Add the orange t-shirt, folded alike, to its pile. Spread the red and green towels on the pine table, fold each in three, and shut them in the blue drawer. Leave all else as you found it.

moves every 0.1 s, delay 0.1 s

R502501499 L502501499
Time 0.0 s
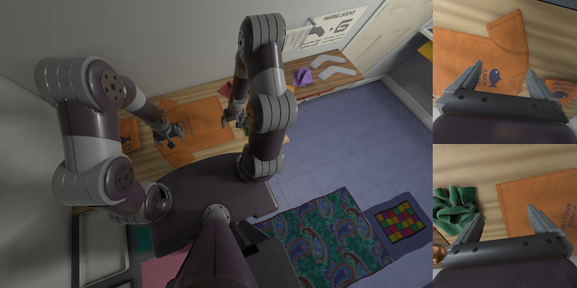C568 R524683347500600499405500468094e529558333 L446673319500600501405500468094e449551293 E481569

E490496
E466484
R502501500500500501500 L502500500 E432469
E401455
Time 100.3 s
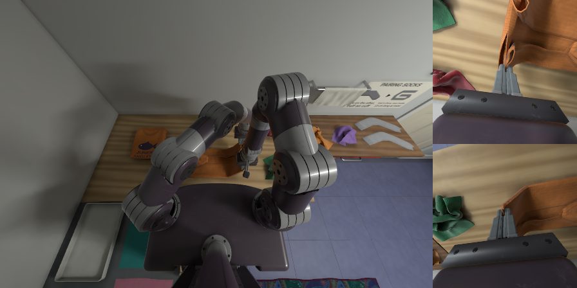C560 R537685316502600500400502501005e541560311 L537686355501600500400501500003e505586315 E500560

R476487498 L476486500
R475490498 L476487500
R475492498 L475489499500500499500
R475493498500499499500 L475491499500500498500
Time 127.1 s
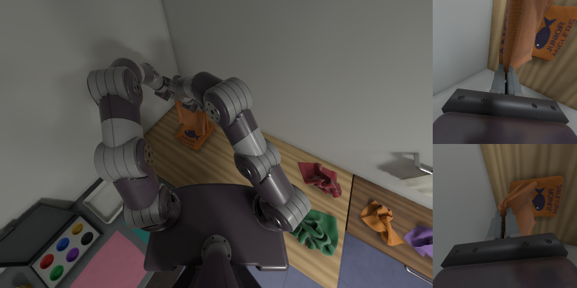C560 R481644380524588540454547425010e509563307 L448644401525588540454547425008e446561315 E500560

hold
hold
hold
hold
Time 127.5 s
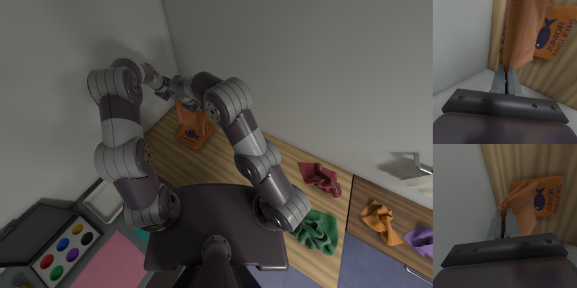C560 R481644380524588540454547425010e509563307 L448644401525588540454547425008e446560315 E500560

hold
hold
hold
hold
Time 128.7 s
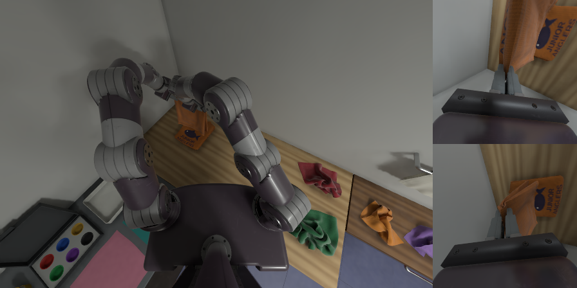C560 R481644380524588540454547425010e509563307 L448644401525588540454547425008e446561315 E500560

hold
hold
hold
R511501510503500498500 L510500511504500498500
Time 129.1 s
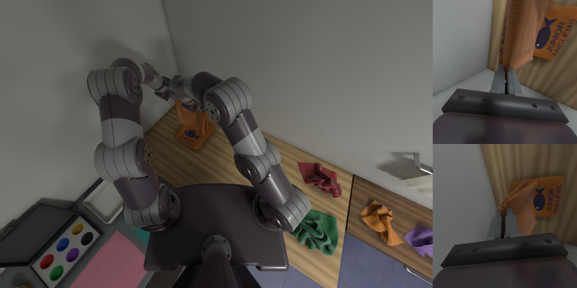C560 R481644380524588540454547425010e509563307 L448644401525588540454547425008e446561315 E500560

R520501522507500496500 L520501523507500496500
R523502527508501495500 L523502528508500496500
R523502525508501495500 L521502527509500495500
R520502522509500495500 L519502524509501495500
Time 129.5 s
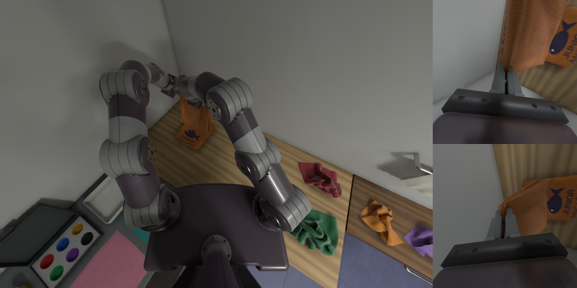C560 R489645390530583547456556429010e510566310 L455644410530583547456556429008e447565319 E500560

R519503521509500495500 L518502522509501495500
R518504520508501495500 L517503521509500495500
R517504518508501495500 L515504520509500495500
R515506517507500495500 L514506518507500496500
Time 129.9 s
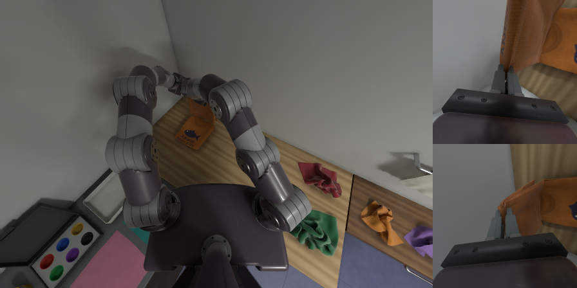C560 R496646400536575556460566437010e511570314 L463646421536574556460567437008e449572323 E500560

R514507517506500497500 L513506517506500497500
R514509515505500497500 L512508516505499498500
R513510514505500497500 L511510514505499498500
R510512510505500498500 L509510511505500497500
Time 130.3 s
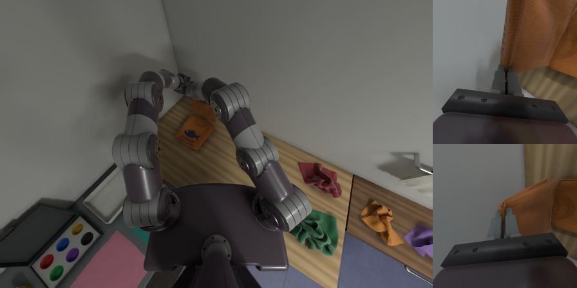C560 R501649407539568562464573442010e512575318 L468649429539568561463573442008e450579328 E500560

R507511506504500498500 L507510507505500497500
R504510500 L503510500
R502511495 L500510495
R499511492 L497510492
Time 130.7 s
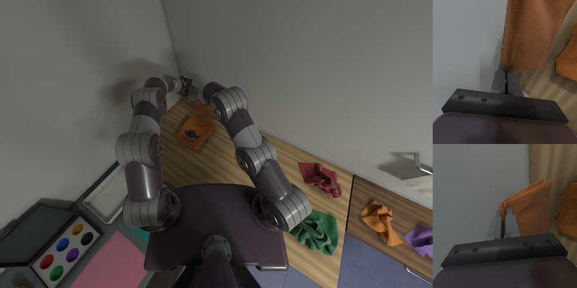C560 R503654410541565564465576445010e512580320 L470654431541564565466577446008e451586330 E500560

R497510490 L496509490
R495509487 L494509487
R493508484 L492508484499500501500
R491507480499501501500 L490507480
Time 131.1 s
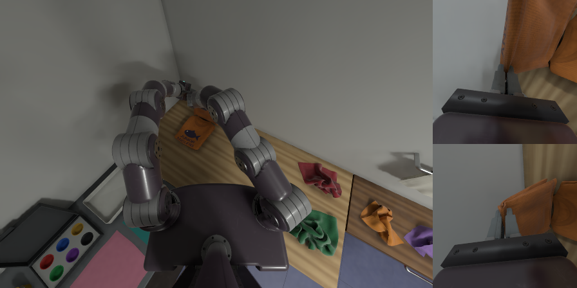C560 R500658406541565565465576445010e510581320 L467658427541564565465577446008e450586328 E500560

R490507477 L489507477499500501500
R490508477499500501500 L488507476498500501500
R489509477498500501500 L487508477
R489511477 L488511477499500501500
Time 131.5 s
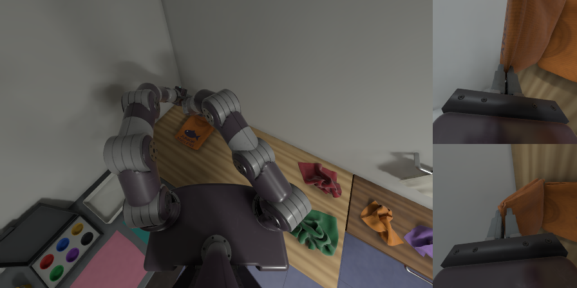C560 R495661398540566563464575444010e506579317 L461661419540566563464575444008e447583324 E500560

R489514478499500501500 L488513478498500501500
R489517478499500501500 L488516478
R489518478498500501500 L489518478499500501500
R489519478498500501500 L489519478499499501500
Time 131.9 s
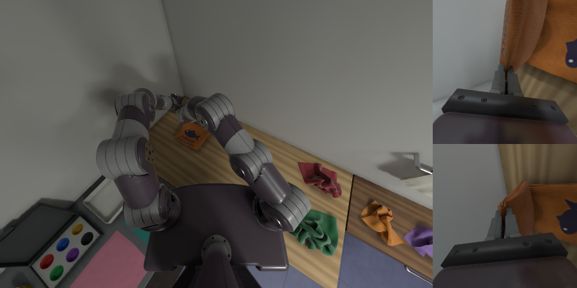C560 R489668388539568562463573443010e502580313 L456668410540568562464573443008e444583320 E500560

R490520479498500501500 L489519478498500501500
R490521479 L489520479498500501500
R490520480499500501500 L490520480
R491521481499500502500 L490520480499500501500
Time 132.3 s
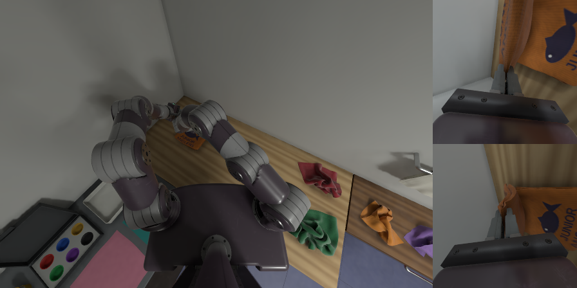C560 R483676380538570560463571441010e497584311 L450676401539570560463571441008e441585318 E500560

R492521482498500502500 L491520481498500502500
R492521482 L491521482
R491521482499500501500 L491522482499500501500
R491521483499500501500 L492520483499500501500
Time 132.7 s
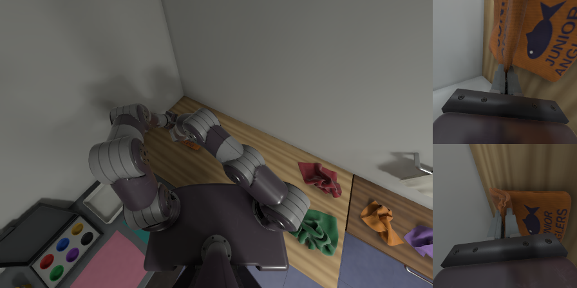C560 R479686372537572559461569439010e492589309 L445686394538572559461570440008e438590316 E500560

R493521484498500501500 L492520484498499501500
R494519485498500501500 L493519485
R495517486 L494517487499500501500
R495515488499500501500 L495515488499500501500
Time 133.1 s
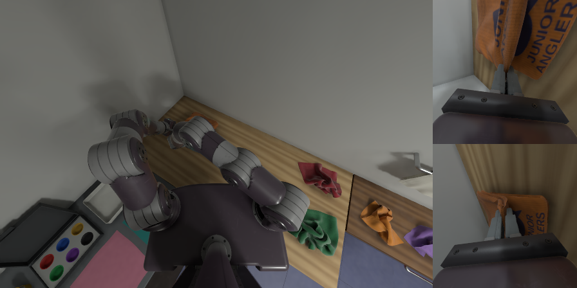C560 R475694366537574557461568438010e488595306 L441694387537573557461568438008e436594314 E500560

R496513490 L496513489
R497512490 L496511491
R497512491 L497511491500500501500
R498510492 L498510492
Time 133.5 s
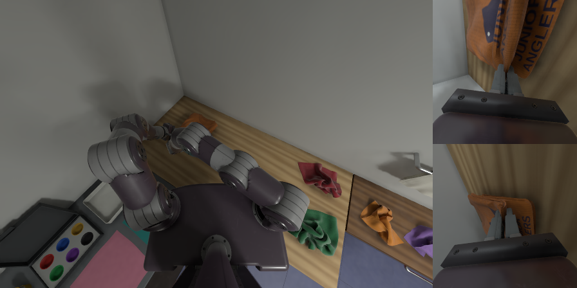C560 R472700362536574556460567437010e486600305 L439700384536574557460567437008e434598314 E500560

R499509493 L498508493
L499505495
hold
R502501498
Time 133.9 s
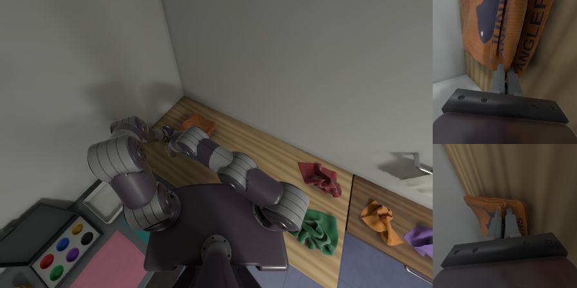C560 R471703361536574556460567437010e485603304 L438702382536574557460568438009e432601313 E500560

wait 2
R501499497 L500500496
R500497496500500500518 L499499495499500500519
R502495498 L501496497
R503493501500500500514 L503495499499500501505
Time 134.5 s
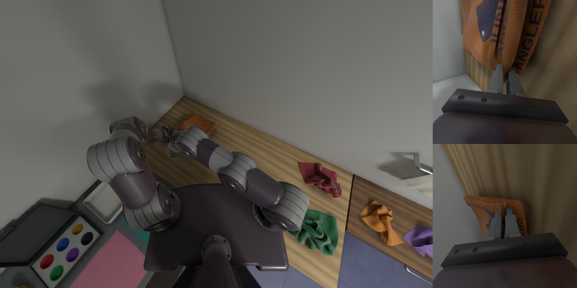C560 R471702360536574556460567437016e484603303 L437702382536574557460568438024e432600313 E500560

R502492499 L502492499
R499491494 L499491493500500500500
R496490489 L496490489
R494489486500500501504 L495489487500500500503
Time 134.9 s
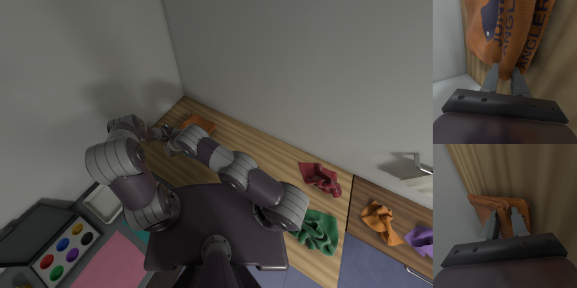C560 R471699359536574556460567437030e485599302 L437699380536574557460567437029e432597311 E500560

R493487485499500502500 L494487486498500501500
R492484485497500502500 L493484485497500502503
R494483486496500502500 L493483485496500502500
R496483488496501503505 L494482487496501503503
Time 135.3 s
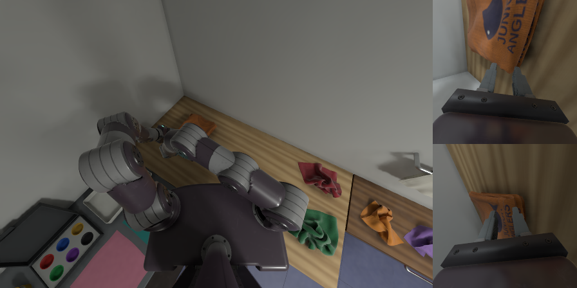C560 R467693354534576555459565436034e484593299 L434693375535576555459565436035e431590308 E500560

R500484490495504505500 L497483490495503505500
R505485493494507508503 L500485492493505507503
R510486492493508509500 L502486493492506509500
R514487490493508509503 L503487492492507509503
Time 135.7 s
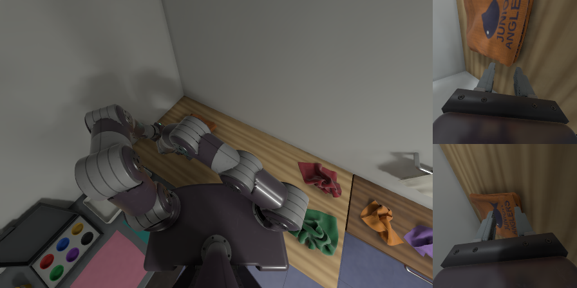C560 R466685350531583547451556434042e487583298 L431685371531582548453557433041e432580307 E500560

R518488487494508509500 L505487491493507508500
R522488485494508509503 L505487490493506508503
R526488484493508509500 L507488490492506508500
R530489484493509509503 L508489490492506508500
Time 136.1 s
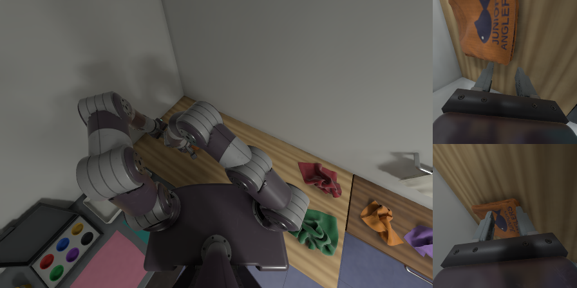C560 R473680345523590536436542436047e494571298 L433679368524590536440542432047e436571307 E500560

R532491483493509508500 L509491491493506508500
R532492483493508507500 L509492491493506508500
R522495488496505505500 L506495493495504505500
L503498497498501501503
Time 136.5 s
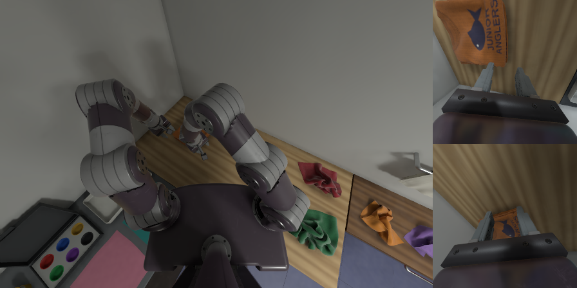C560 R485675338515596523424526441050e505560299 L436675364515596523429527435047e440563309 E500560

L501501499500500500500
L500501499
hold
hold
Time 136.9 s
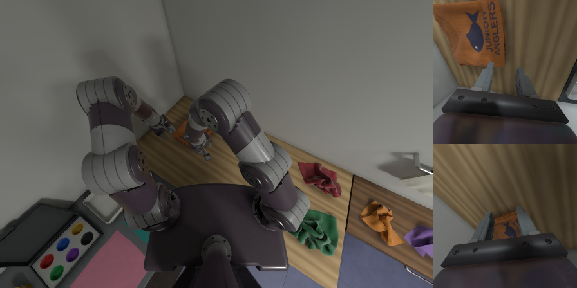C560 R487674337514597522422524442050e507558298 L436674364514597522428525435047e441563309 E500560

hold
hold
hold
hold
B499498498
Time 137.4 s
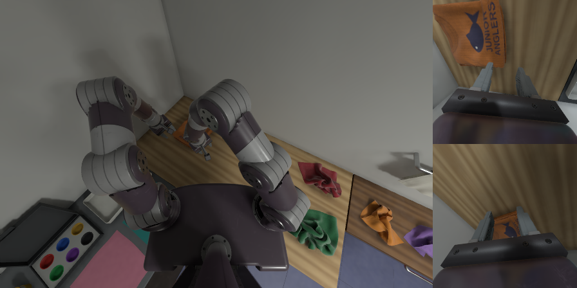C560 R487674337514597522422524442050e507558299 L436674364514597522428525435050e441563309 E500560

B495492491
B489482481
B483473470
B478465461
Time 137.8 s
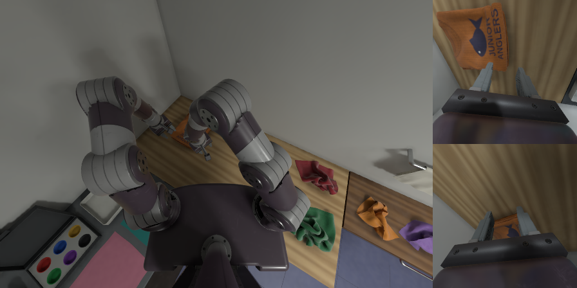C560 R488674336514597522422525442050e509558297 L437675363514597522428525435050e443562308 E500560

B473458453
B470453448
B467449443
B464446439
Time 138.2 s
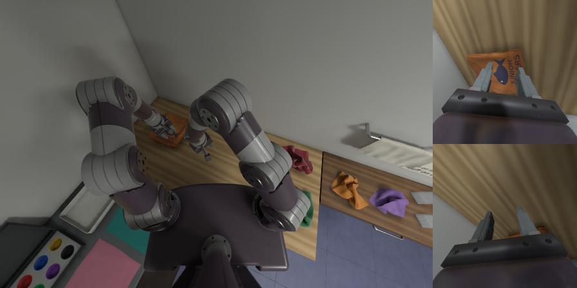C560 R488674337514597522422524442050e507558298 L436674363514597522428525435050e441562309 E500560

B463444437
B464446439
B466449442
B468452445
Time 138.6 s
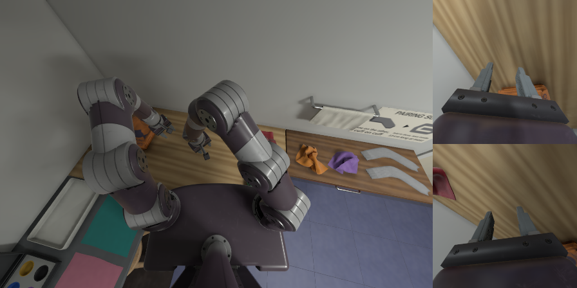C560 R485674339514597522422524442050e503560301 L433674365514597522428525435050e437564312 E500560

B472457451
B476463458
B481471467
B486478475
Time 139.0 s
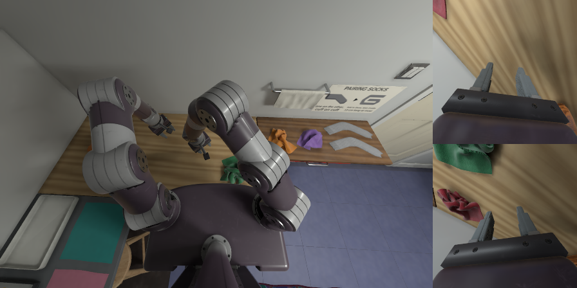C560 R484674339513597522422524442050e502560302 L433674366513597522428525435050e436564313 E500560

B492487485
hold
hold
R502501500499503500500 L504503496499500500500 B500500500
